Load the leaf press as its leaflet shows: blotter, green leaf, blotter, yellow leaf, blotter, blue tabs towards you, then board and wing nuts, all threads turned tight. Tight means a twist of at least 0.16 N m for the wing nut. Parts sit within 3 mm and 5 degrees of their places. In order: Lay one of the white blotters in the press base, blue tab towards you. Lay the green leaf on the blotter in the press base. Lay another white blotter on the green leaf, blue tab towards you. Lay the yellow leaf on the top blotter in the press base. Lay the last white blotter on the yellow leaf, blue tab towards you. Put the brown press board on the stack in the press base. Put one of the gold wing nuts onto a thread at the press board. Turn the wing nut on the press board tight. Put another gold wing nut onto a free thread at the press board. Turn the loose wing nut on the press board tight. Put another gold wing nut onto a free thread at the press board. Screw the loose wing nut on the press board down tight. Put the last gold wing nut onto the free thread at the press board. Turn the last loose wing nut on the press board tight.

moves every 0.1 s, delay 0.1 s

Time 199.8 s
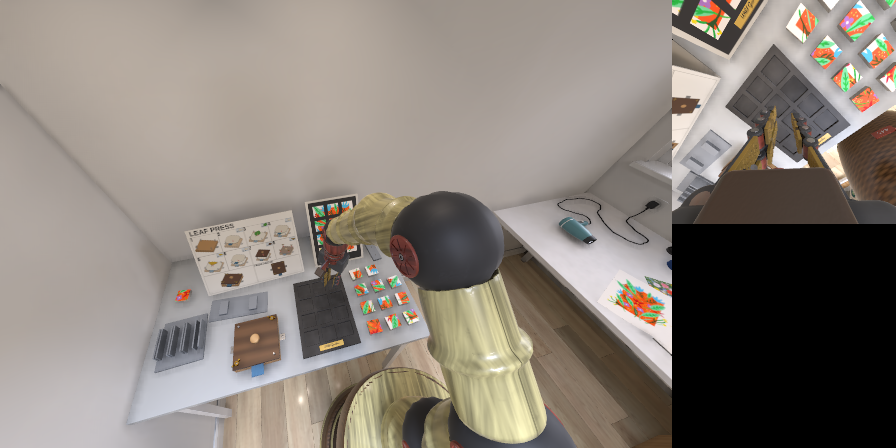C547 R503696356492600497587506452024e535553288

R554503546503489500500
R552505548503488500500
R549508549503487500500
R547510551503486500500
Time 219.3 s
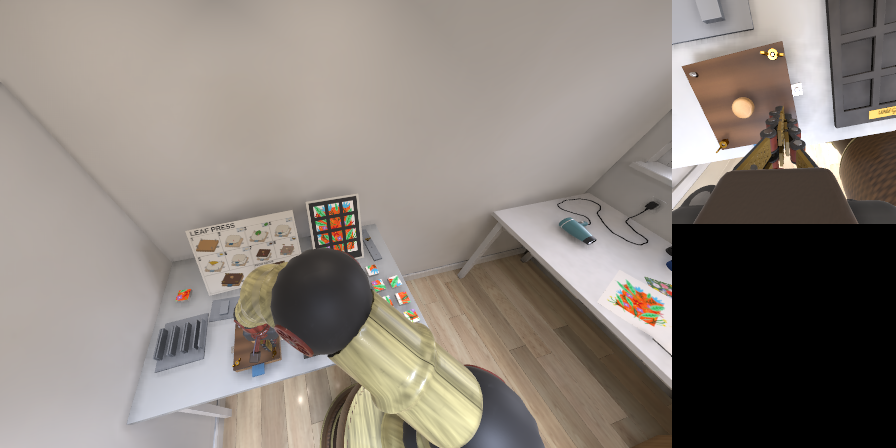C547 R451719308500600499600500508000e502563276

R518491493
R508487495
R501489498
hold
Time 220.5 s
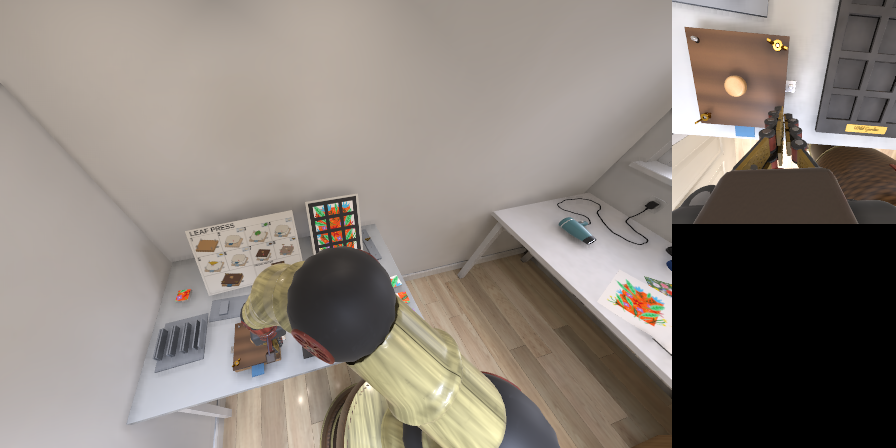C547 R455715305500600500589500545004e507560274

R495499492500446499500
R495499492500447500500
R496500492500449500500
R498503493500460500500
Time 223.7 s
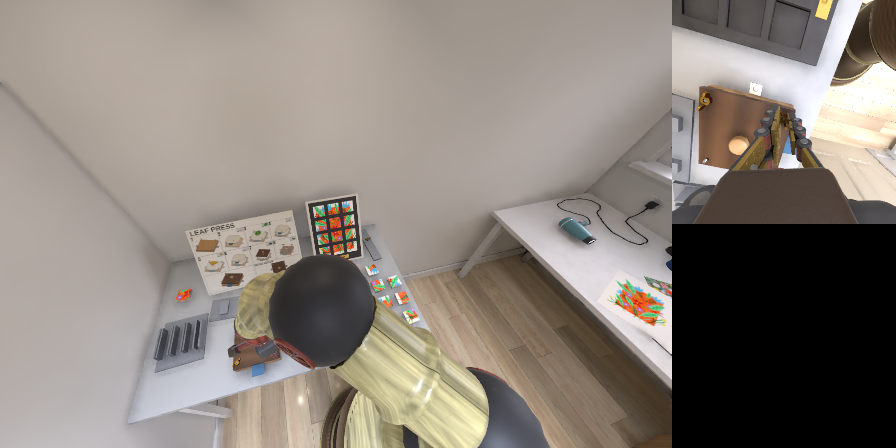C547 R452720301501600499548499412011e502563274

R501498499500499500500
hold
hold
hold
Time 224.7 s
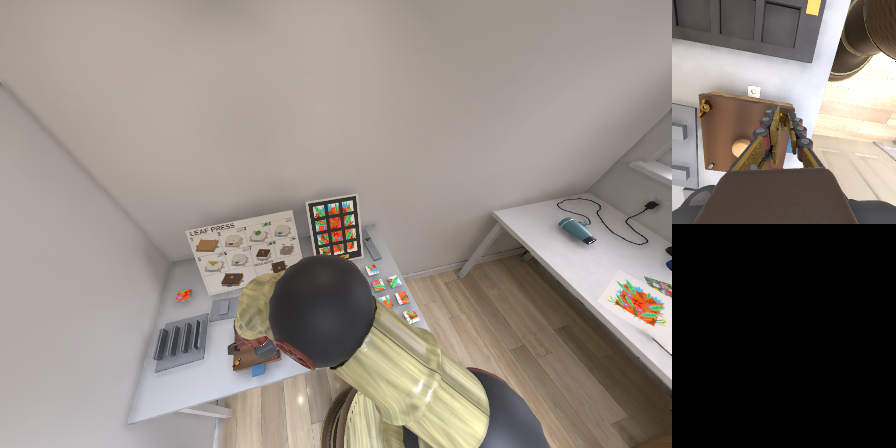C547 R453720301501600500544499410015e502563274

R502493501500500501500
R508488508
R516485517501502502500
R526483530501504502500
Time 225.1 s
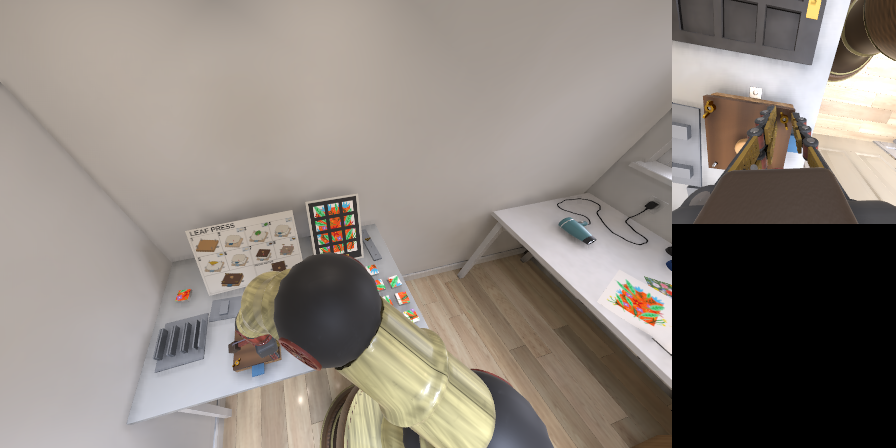C547 R454718302501600500544499410024e505561274

R536484539501505501500
R543485545501506501500
R546487546501506501500
R548488546501506500500
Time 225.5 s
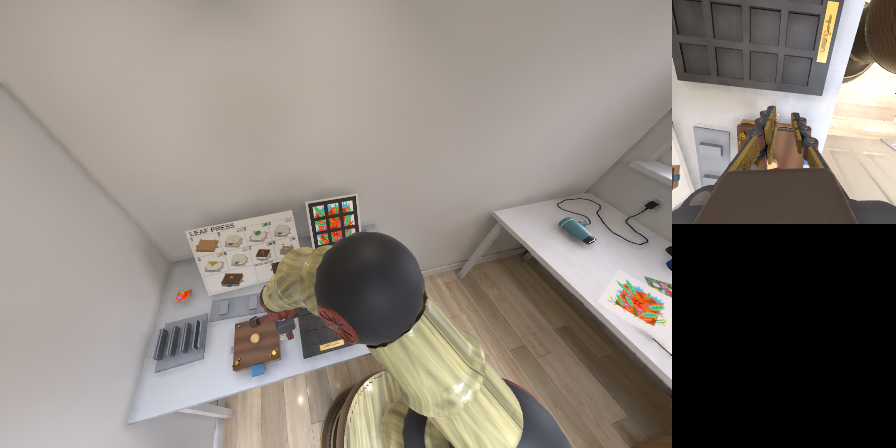C547 R467711317497600500538501407024e515557278

R549490546502507500500
R550491546502507500500
R550492546502506500500
R550493546502506499500
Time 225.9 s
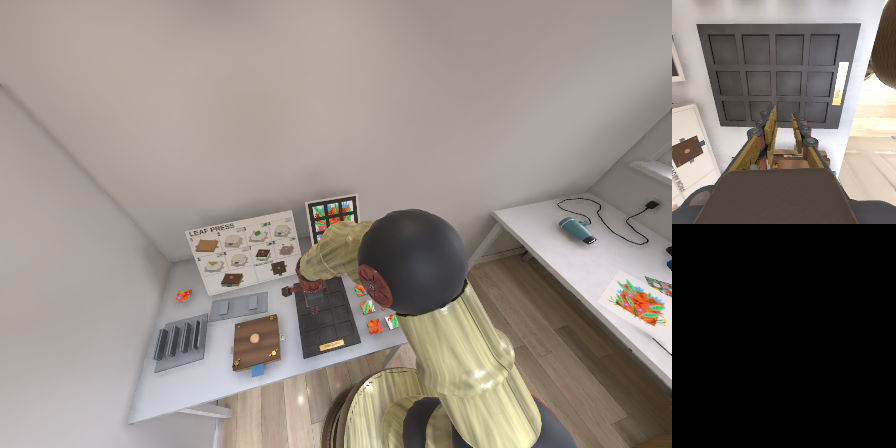C547 R487708337495600501528503404024e526555284

R550494545502506499500
R551496545502505499500
R551497546502503499500
R550499546503502499500
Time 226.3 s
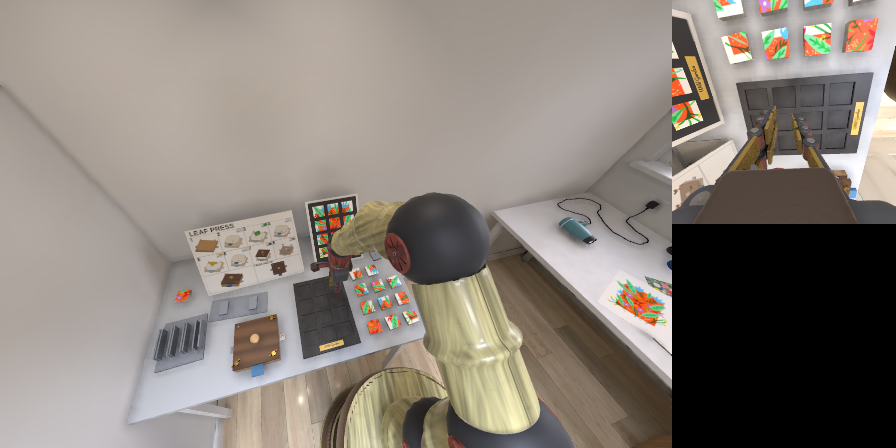C547 R507706356494600503520504402024e535556291

R549500547503502499500
R548501548
R546501549503501499500
R544504550503499498500
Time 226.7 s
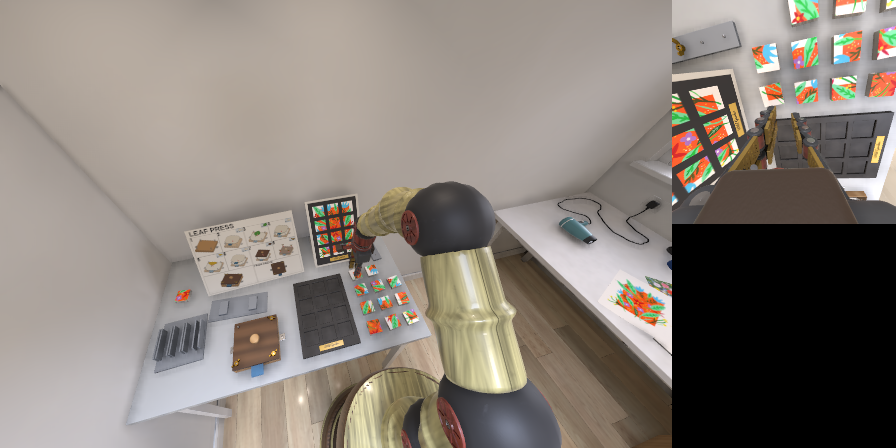C547 R527706376494600505518506402024e542560302

R541506552503498498500
R536508555503496499500
R531511557503494499500
R521514559503492498500
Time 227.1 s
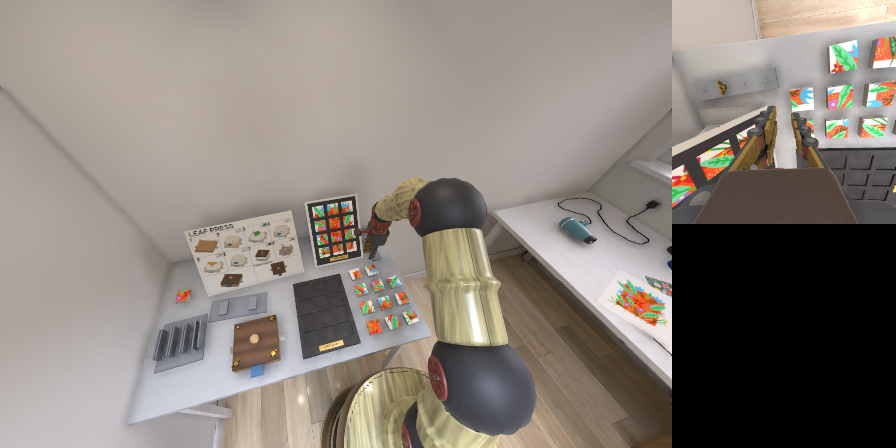C547 R544709398494600508520509403024e549568315

R511517559503491498500
R498517555503490499500
R491516547503489499500
R489511532503491499500
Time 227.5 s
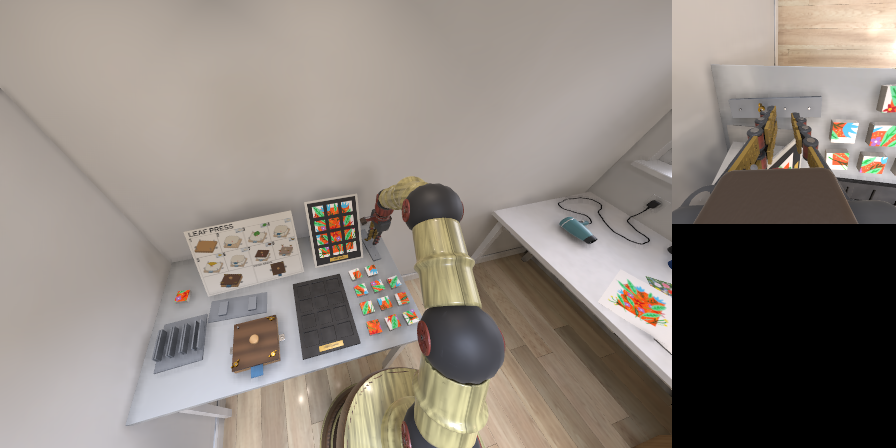C547 R549716422494599509533511406024e552584330

R490506518502494499500
R494501507
hold
hold
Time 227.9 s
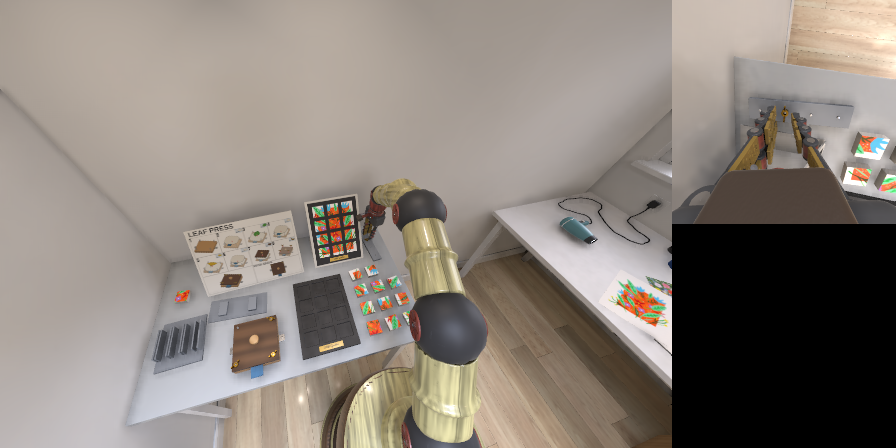C547 R546720431495599510541511410024e550591336

hold
hold
hold
hold
hold
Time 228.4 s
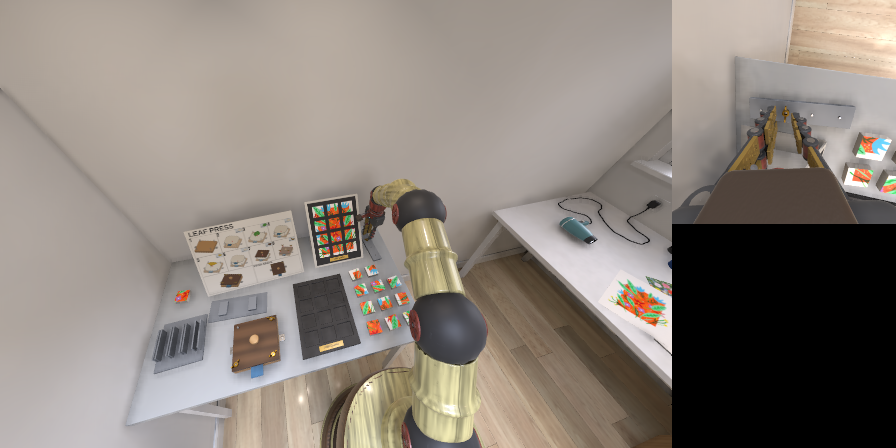C547 R546720432495599511541512410024e550591336

hold
R500503499499500500500
R499507499498500499500
R499512499498500499500
R499513499499500499500
R500511498
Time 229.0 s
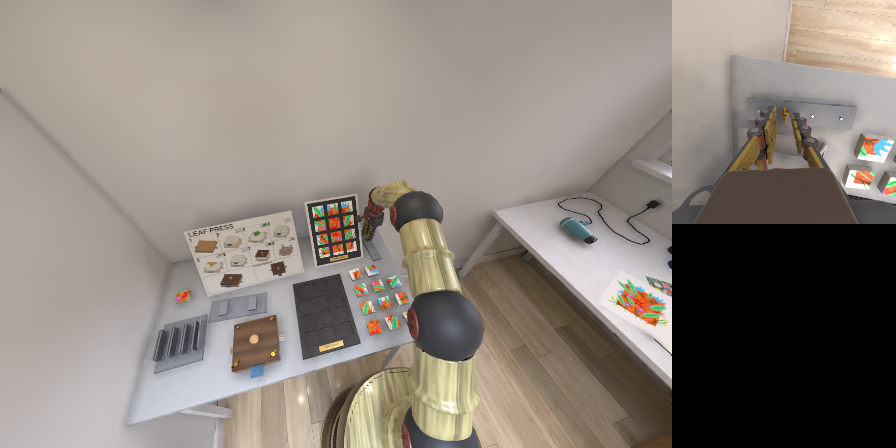C547 R545723432496600509541510410024e550594338

R500506498
R501501499500500500500
hold
hold
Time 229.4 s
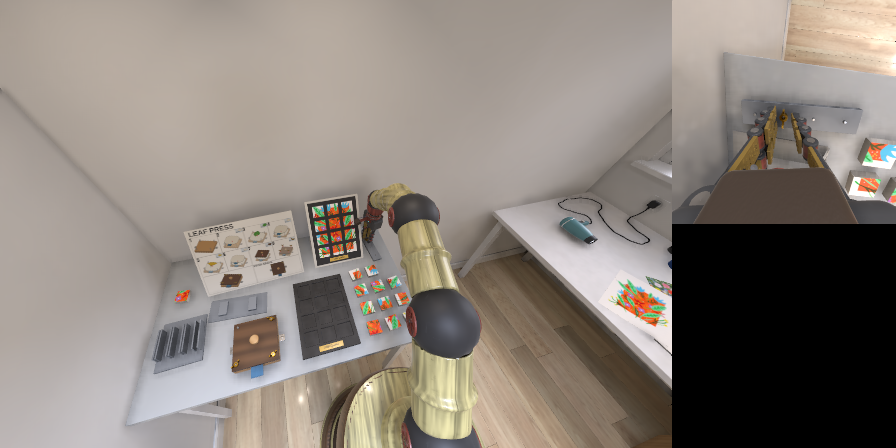C547 R545727431496600508541509409024e549597339

hold
R500498499500500500476
hold
hold
hold
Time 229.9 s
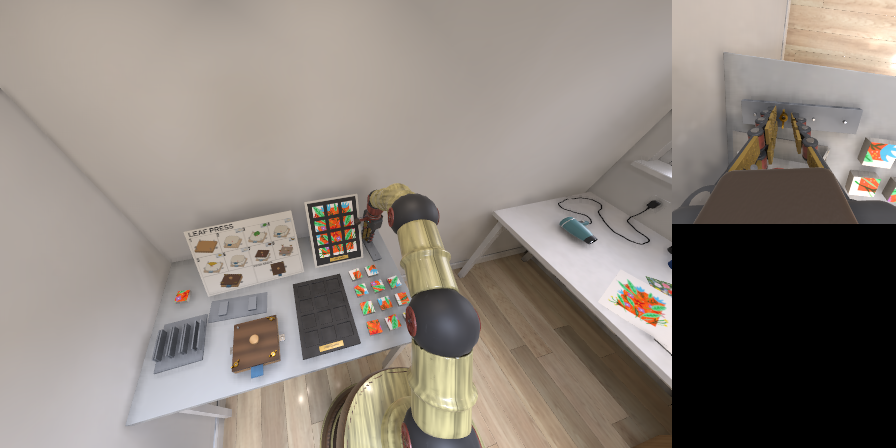C547 R545727431496600508541508409020e549597340

hold
hold
hold
hold
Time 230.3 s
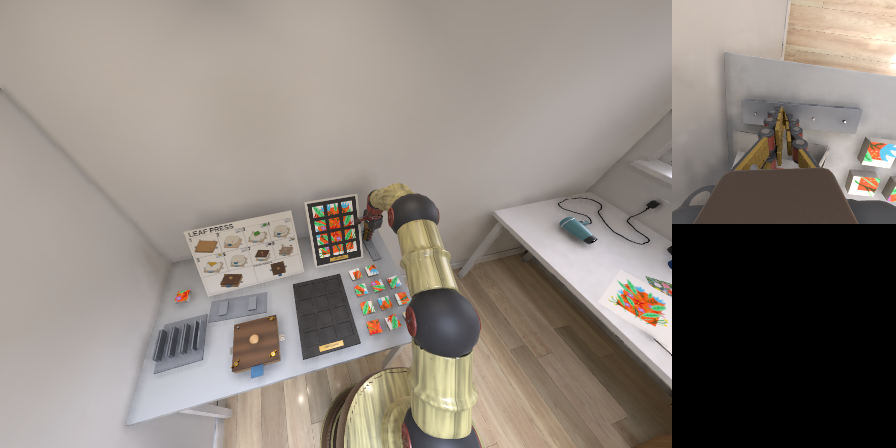C547 R545726432496600508541508409002e549597340

hold
hold
R501498498
R501495498
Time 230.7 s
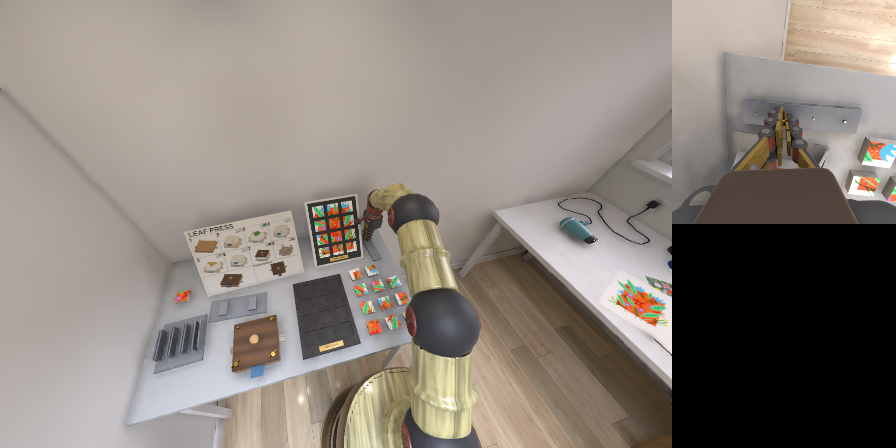C547 R545726432496600508541508409002e549597340

R504487494500498500500
R508475488500493499500
R511465476500487499500
R510458464500480498500
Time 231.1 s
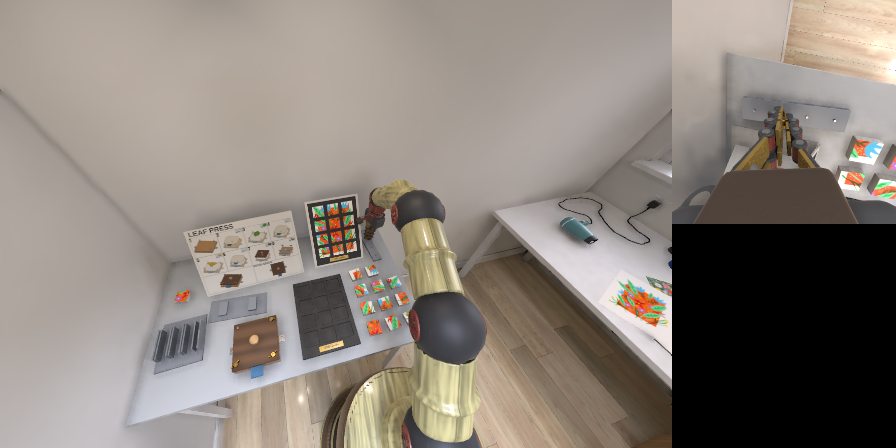C547 R547720428497600508548509413002e550592336

R501458455499474497500
R488462450499470497500
R473471448498466497500
R461478450498463497500
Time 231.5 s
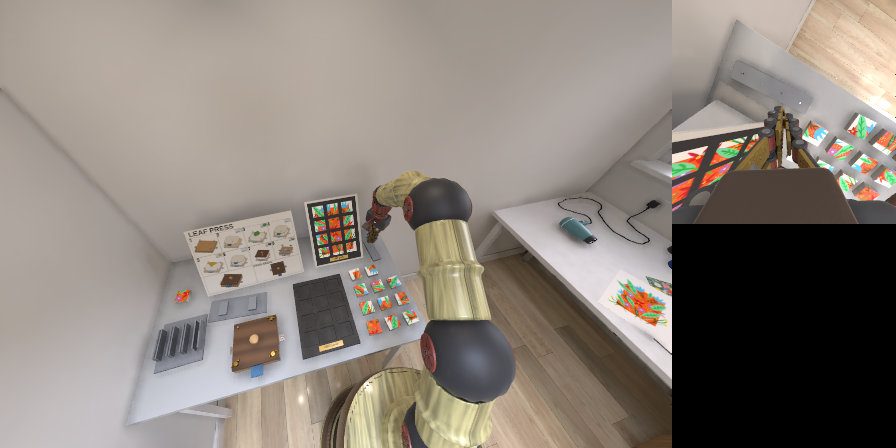C547 R545704410497600508578507437002e549574322

R452485453498461497500
R447490456499459498500
R445494457499458498500
R443497459499457498500
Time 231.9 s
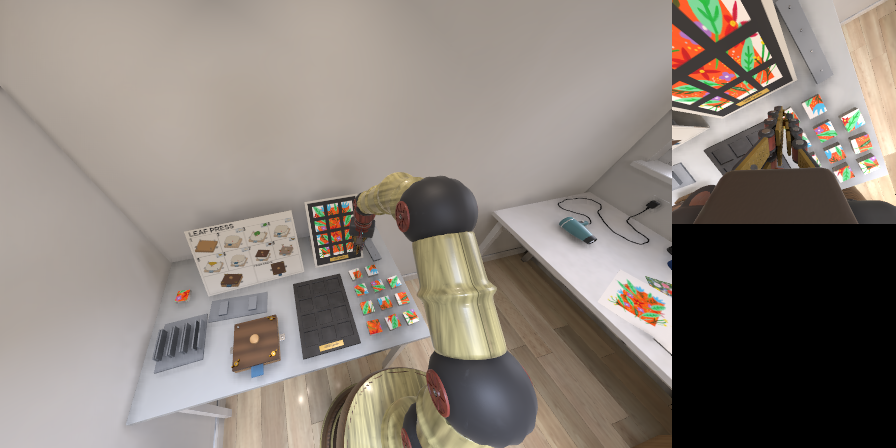C547 R525699391498600506599503490002e542563308

R442499461498456498500
R441502462498456499500
R441503463499456499500
R440504463500456499500
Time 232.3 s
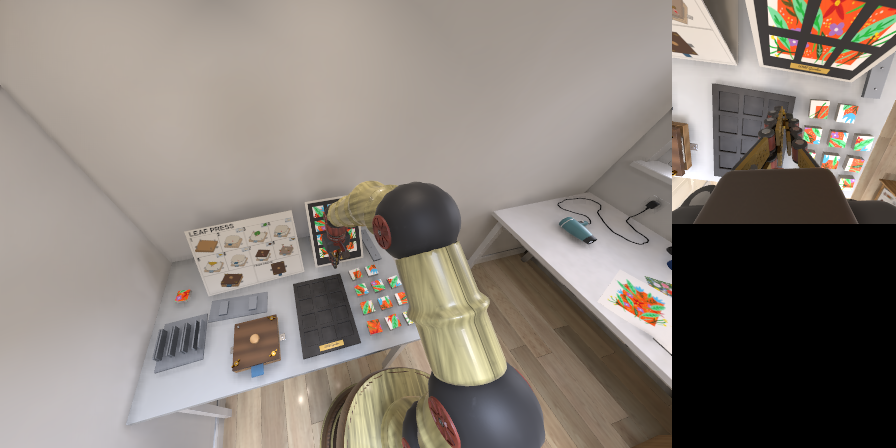C547 R501699375498600503586500551002e532560301

R440505463499456499500
R440507463499456500500
R440508464499456500500
R440509464499456500500
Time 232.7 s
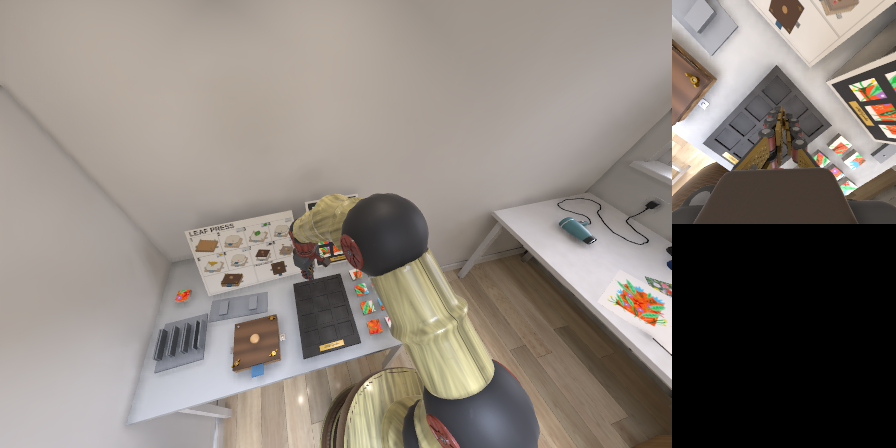C547 R476702361499600502539499592002e521560296

R440509464499457499500
R440510464499458500500
R441510463500461500500
R441510463500466500500
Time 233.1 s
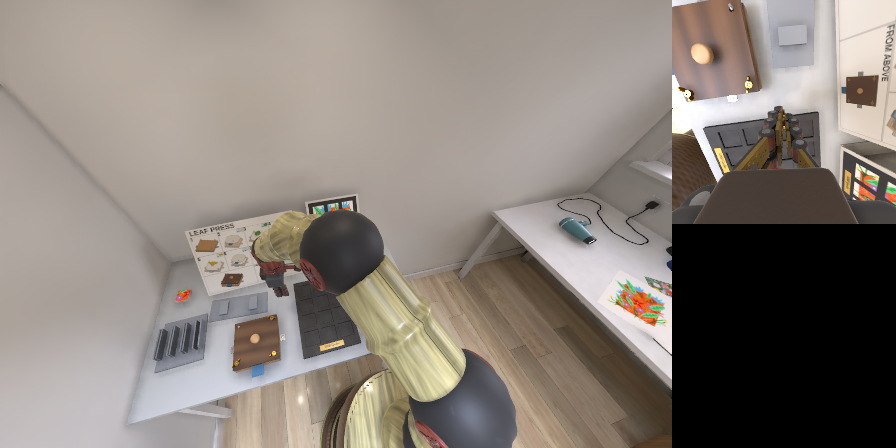C547 R452706346501600500478500598002e507564292

R442511462499473501500
R443512462499480501500
R446513462500485501500
R450512464500488501500
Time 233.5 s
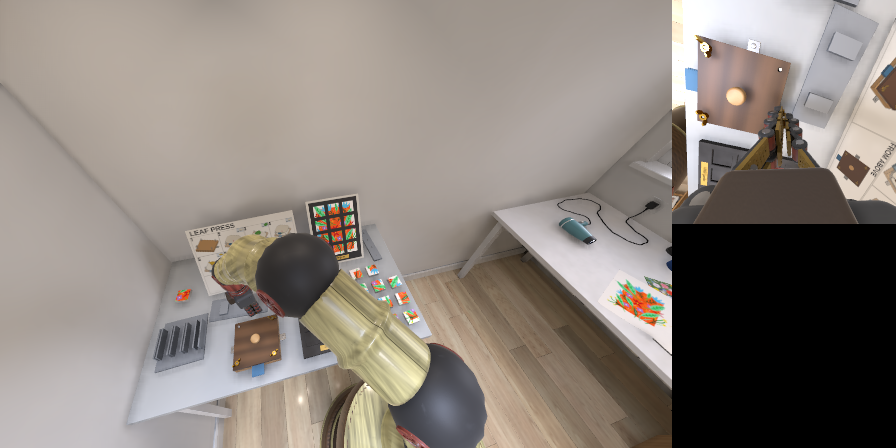C547 R428711331501600500445500583002e493570288

R460509470499491502500
R474505480499494502500
R487502489
R496500495
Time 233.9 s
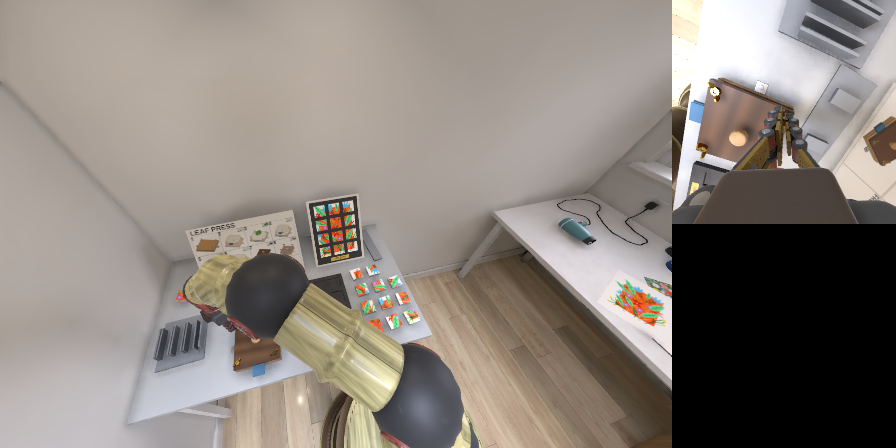C547 R414715321500600500436500576002e484576284

hold
hold
hold
hold
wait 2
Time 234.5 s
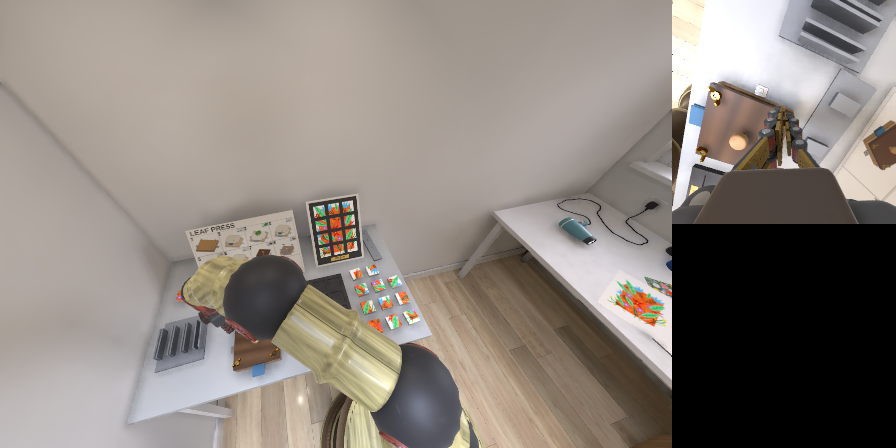C547 R413716321500600500436500576002e483577283

R502498500
R504499501
R505499502
R506499503501500500500
R506499503
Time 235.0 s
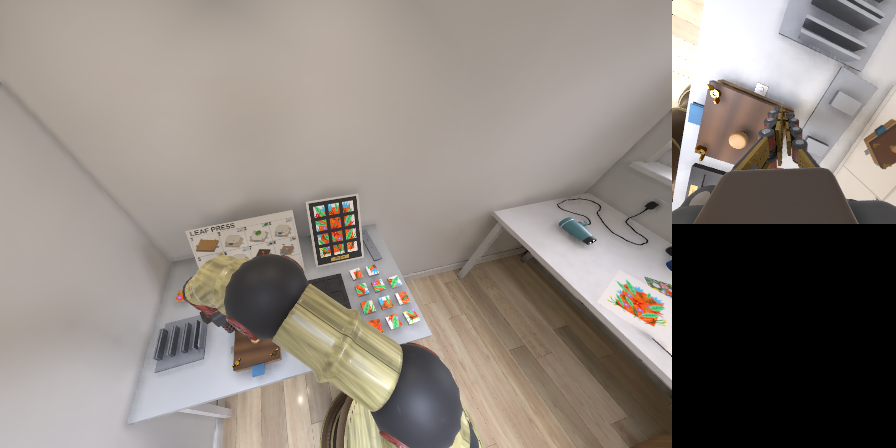C547 R414716321500600500436500576002e483577284

R506499503
R504500502
R502502500
R501503499
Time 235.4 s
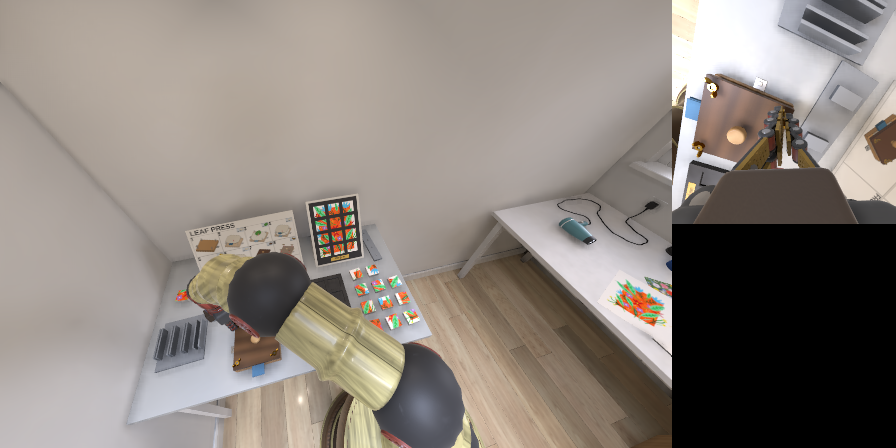C547 R415716323500600500436500576002e484576284

R501504499
R501503499
R501498499
hold
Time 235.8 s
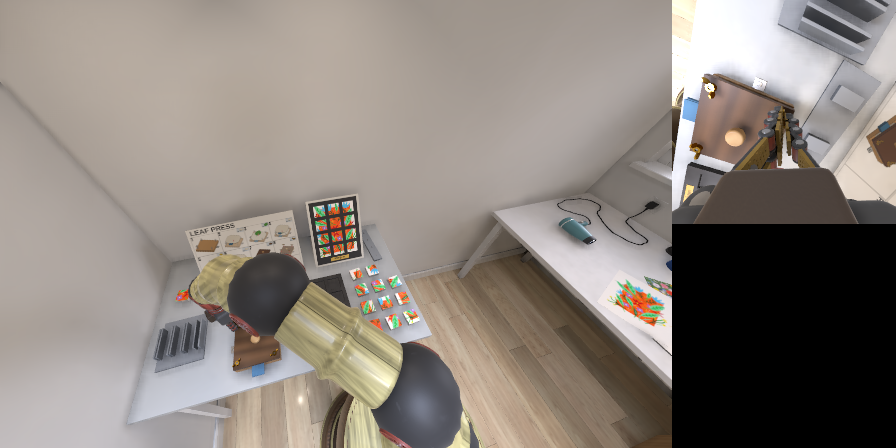C547 R415718323500600500436499576002e483577285

hold
hold
hold
hold
R501499499500523499500
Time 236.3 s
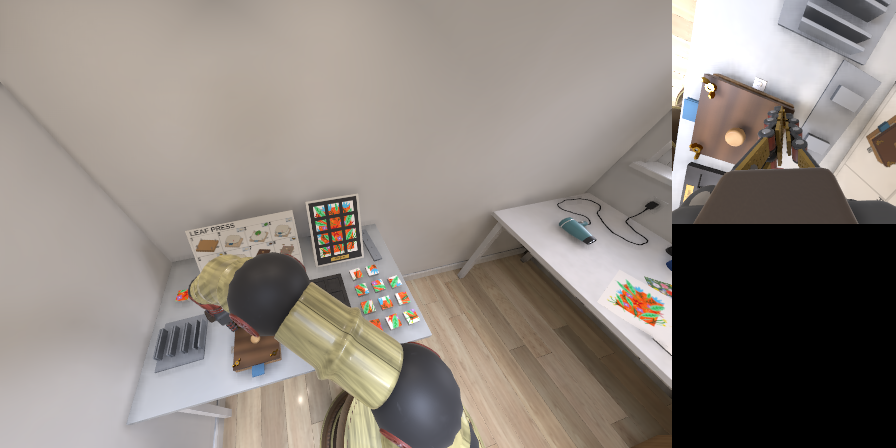C547 R415718323500600500436500576002e484577285

R501500499500546500500
R501501499500555500500
R501501499500556500500
R501500499500557500500
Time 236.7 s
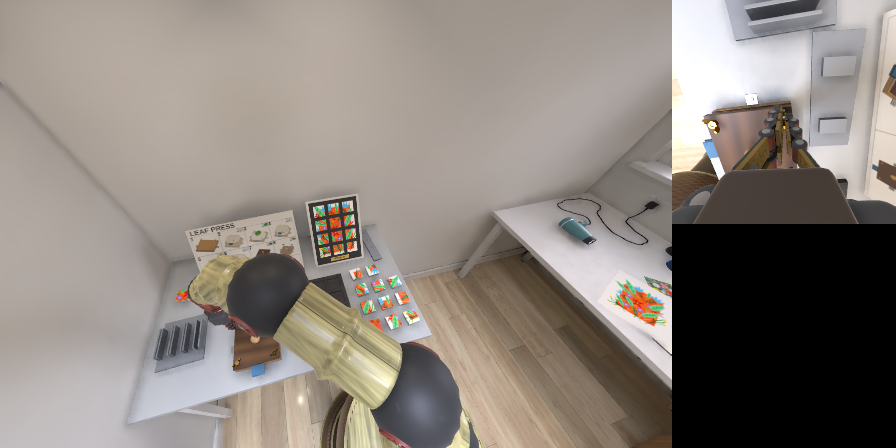C547 R415718323500600501492499600002e483578285

R501500499500557501500
R501500499499557501500
R501500499499557501500
R501500499500557501500
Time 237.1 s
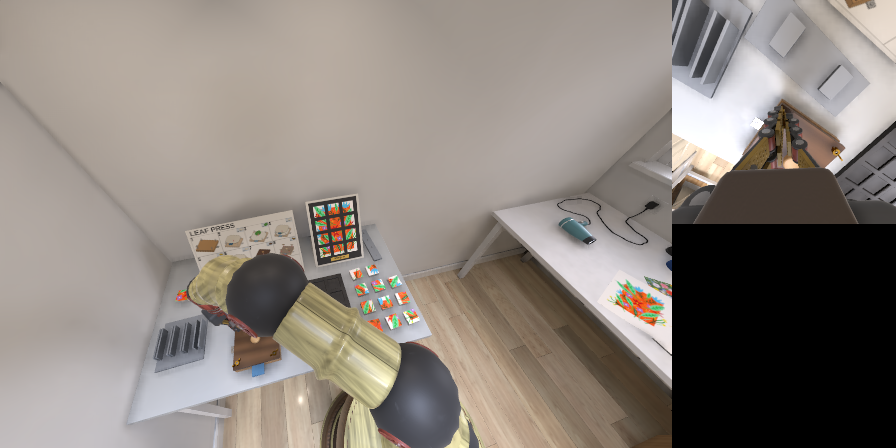C547 R415718323501600500569499573002e483578285

R501500499500557501500
R501500500500557501500
R501500500500553501500
R502498499500534501500
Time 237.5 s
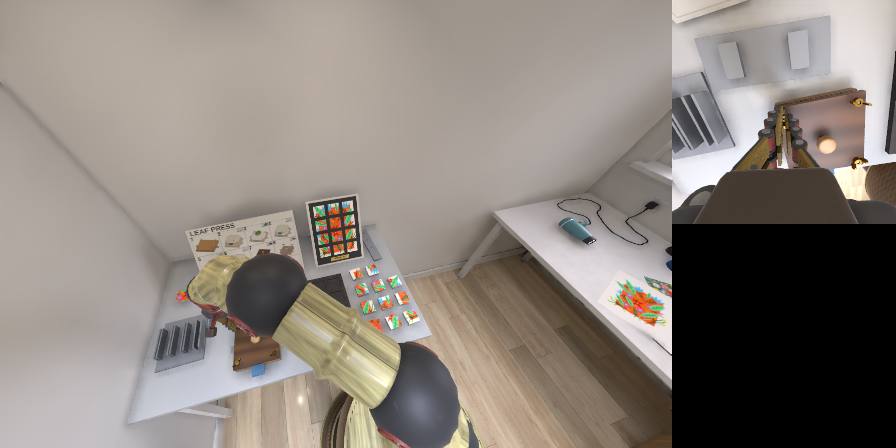C547 R415718323501600500600499499002e483578285

R502496499
R502495499
hold
hold
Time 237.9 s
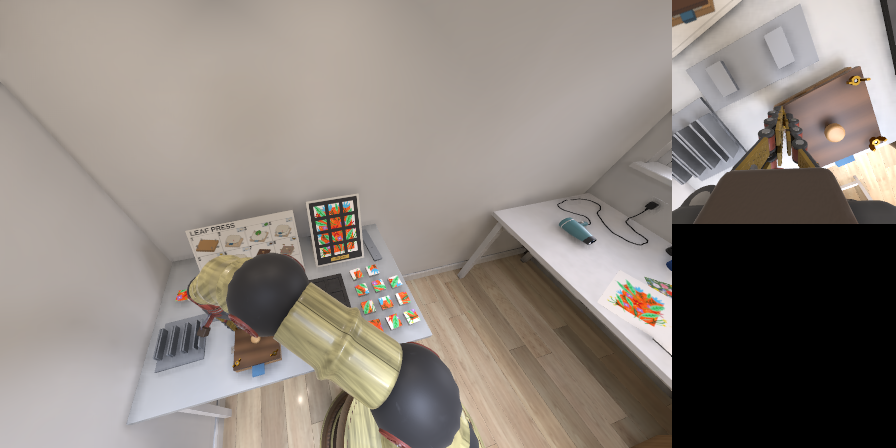C547 R416718323501600500598499479002e484577284

R502497499
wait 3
R502496499500501500515
R502495499
R502494499500501500500
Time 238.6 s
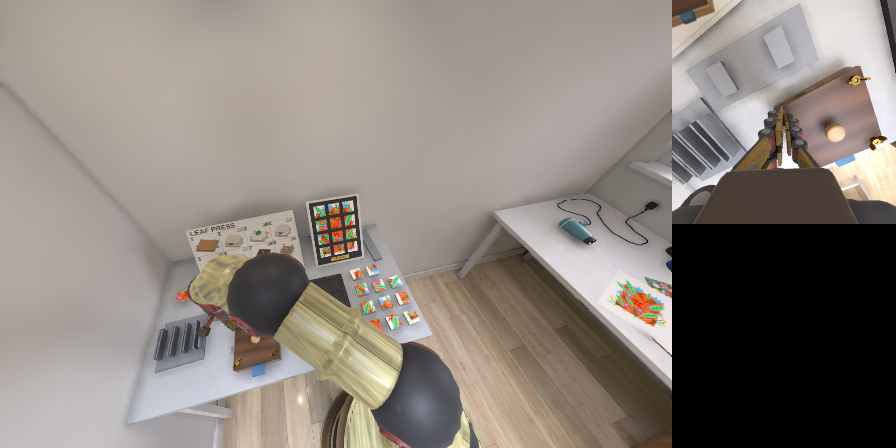C547 R416718323500600500598500478002e484577284

hold
R502491500500500501500
R501492500
R500491500
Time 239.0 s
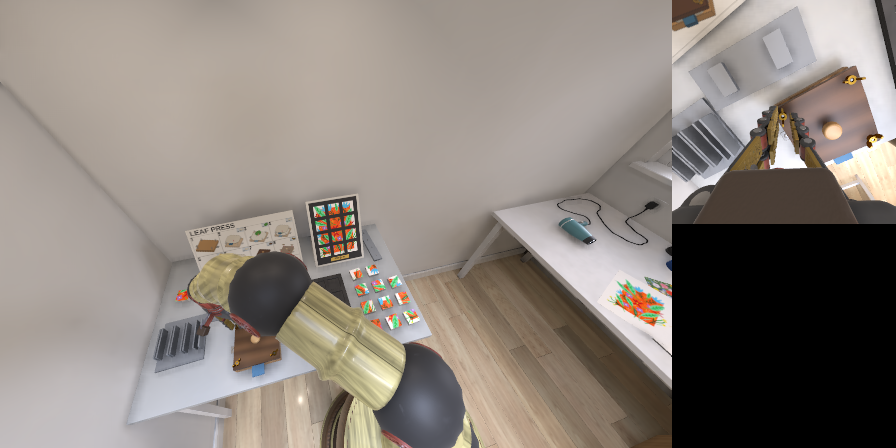C547 R416716323500600500598500478021e484576284

R500491499
R500493499
R501496499
hold
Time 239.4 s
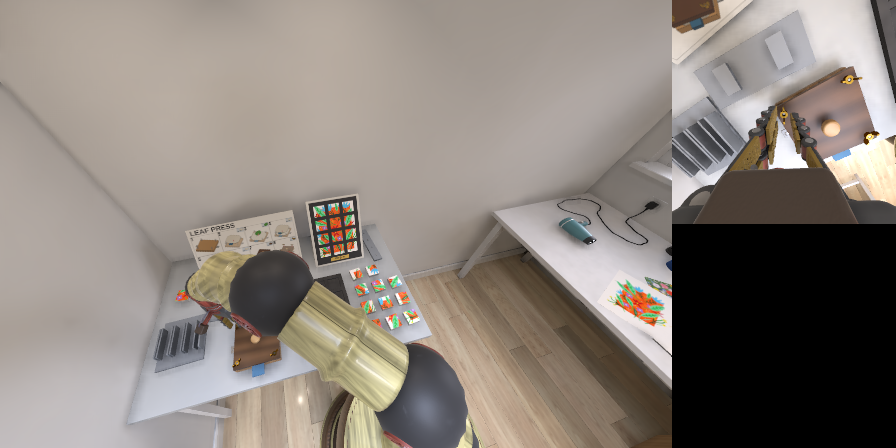C547 R415713323500600500598500478021e485575284

hold
R492500501500499500479
R484503502500498500500
R486506501
R494507501
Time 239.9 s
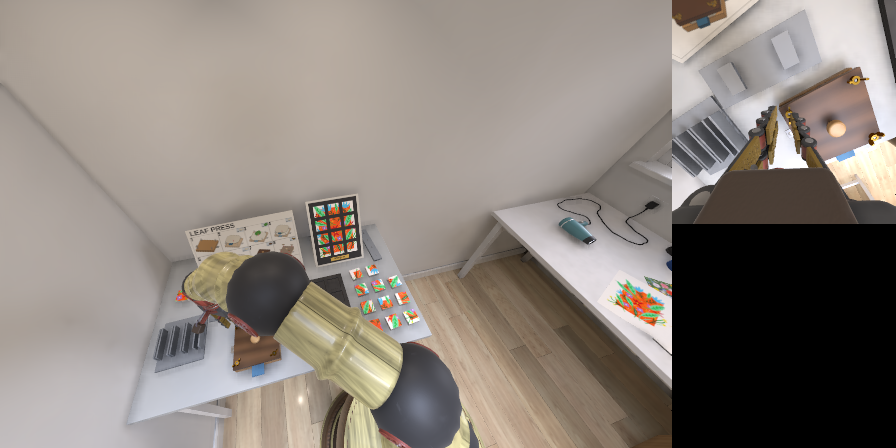C547 R412714324500600500598500479021e482577285

R501505503
R504503507
R510501514
R516499517
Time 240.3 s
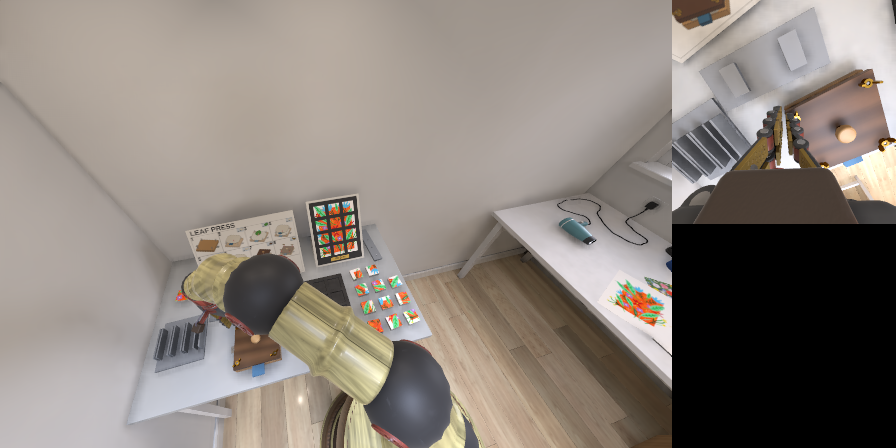C547 R411717326500600500598500480001e481580286

R523498510
R527498497
R521498479
R513499466
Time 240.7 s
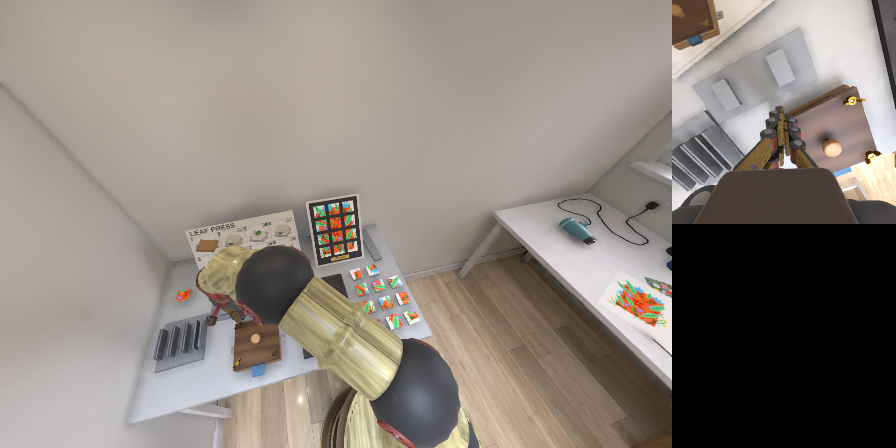C547 R419717329499600500598501480000e486577287

R497498462
R484499467
R474499485
R473499502
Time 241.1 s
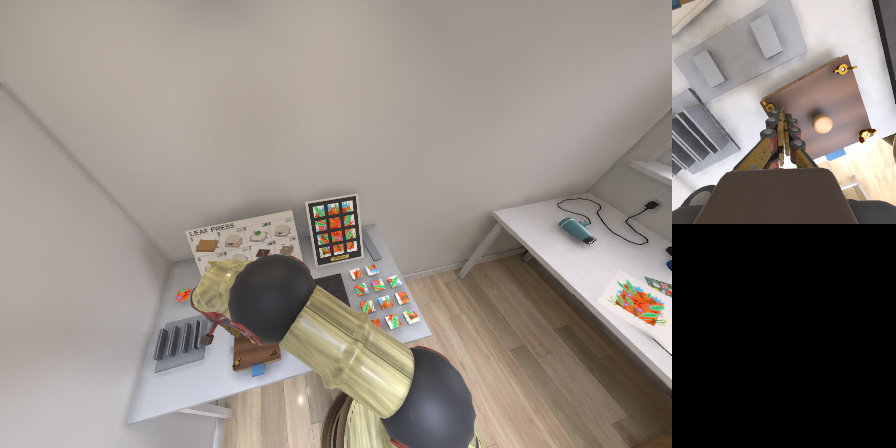C547 R418717317500600501598500480000e485575282

R480499520
R491498532
R508498535
R521497529
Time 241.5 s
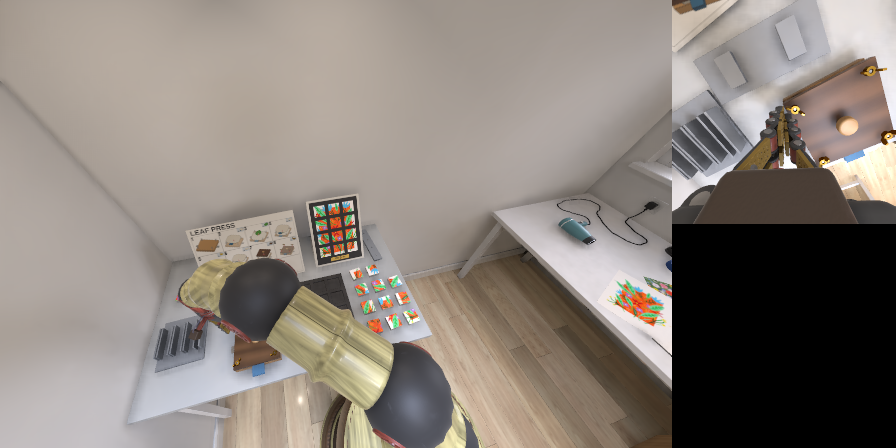C547 R410718323501600500598499480000e481580285

R528497513
R529498495
R519498477
R511499464
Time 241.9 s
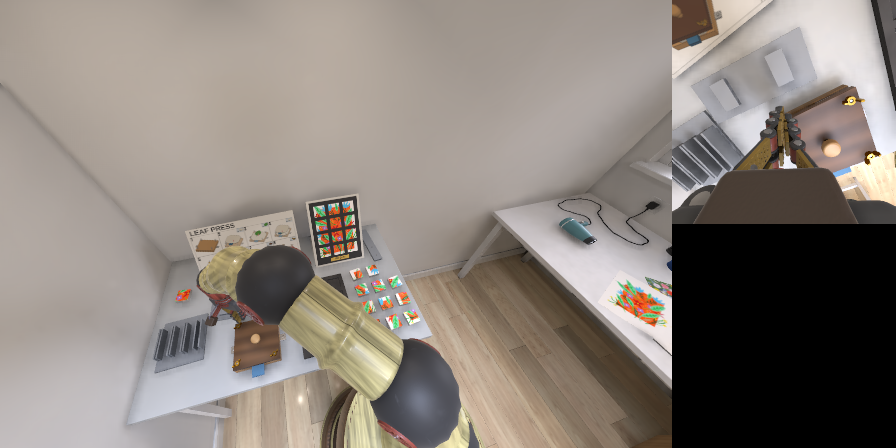C547 R419717329499600500598501480000e486577287

R495499462
R482499469
R474499488
R474499506
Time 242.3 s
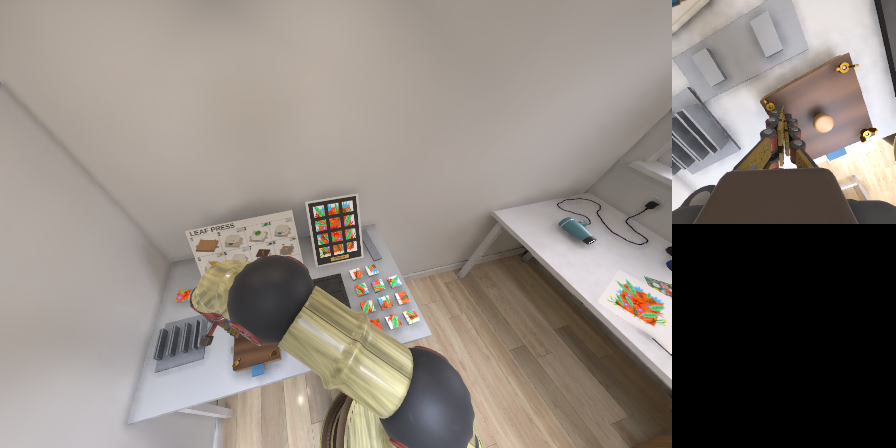C547 R417718316500600500598500480000e484575282

R481498523
R493498533
R510498534
R522497527
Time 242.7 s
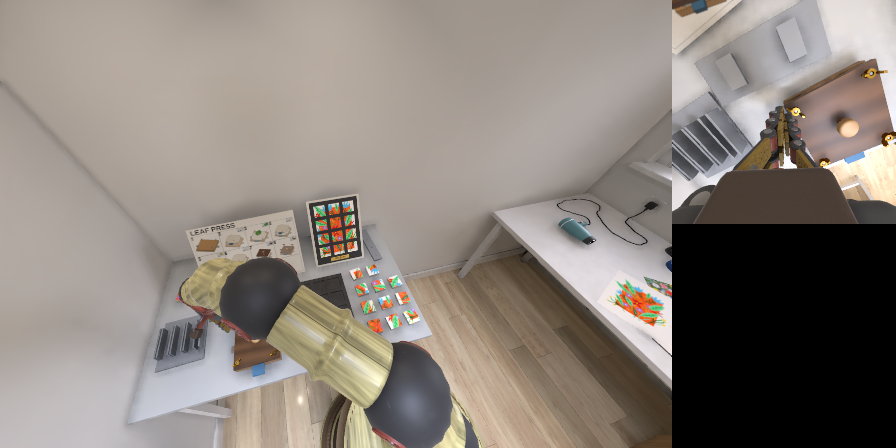C547 R410718324501600500598499480000e481580286

R529497510
R528498492
R518498475
R508499463
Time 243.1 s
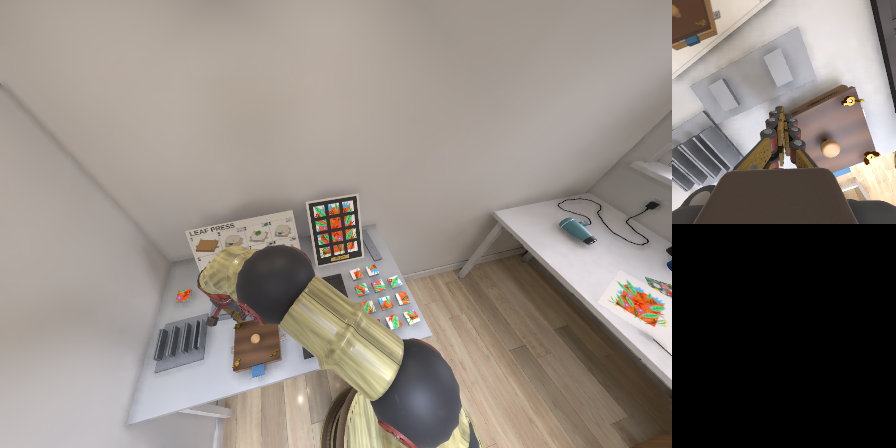C547 R419718329499600500598501480000e486577287

R493499462
R481500471
R474499490
R474499508
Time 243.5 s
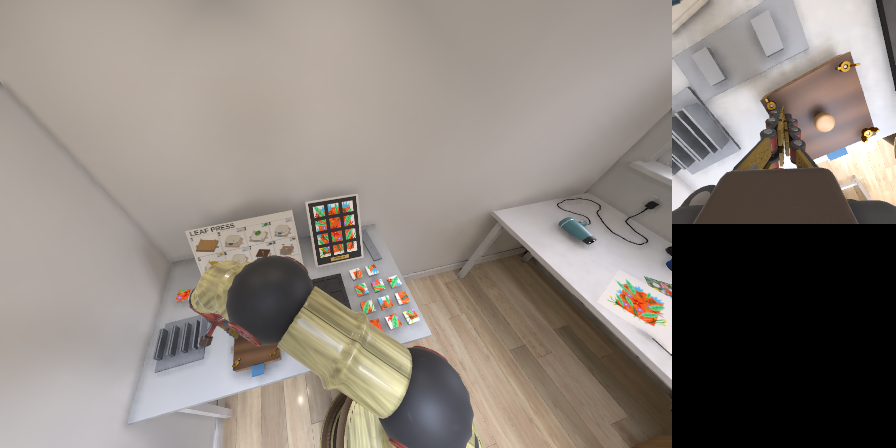C547 R417718316500600501598500480000e484575282

R482498524
R496498534
R512497534
R523497526
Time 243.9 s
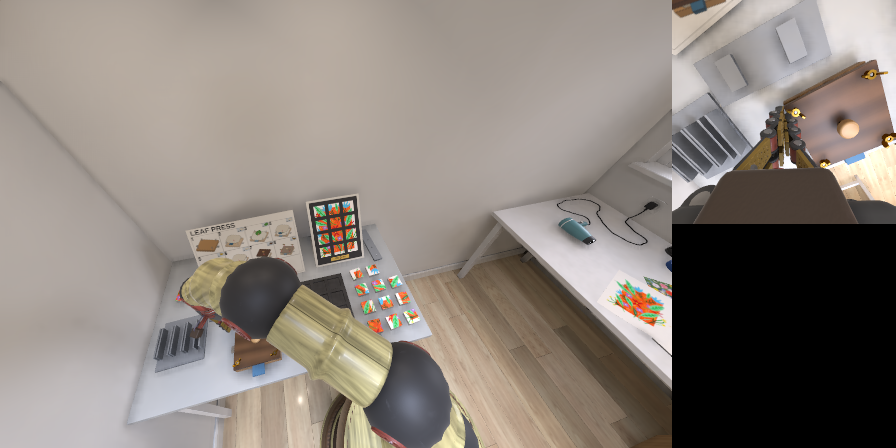C547 R411718324501600500598499480000e481580286

R528498507
R526497491
R516491488
R507487493
